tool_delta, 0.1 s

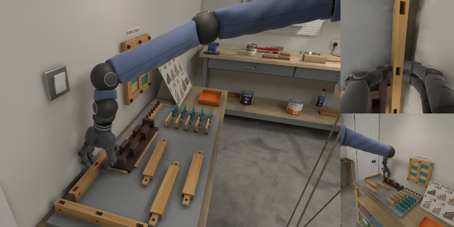R -260 581 671, -24 97 7, -94 -25 24, 22, tips 0 -23 177, 15 21 178, -15 21 178. Base. Camera 637, 2 46 89, 100 -4 0

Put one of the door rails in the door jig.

R500502490500500500482t500525489i500481493m500480492 B500500500
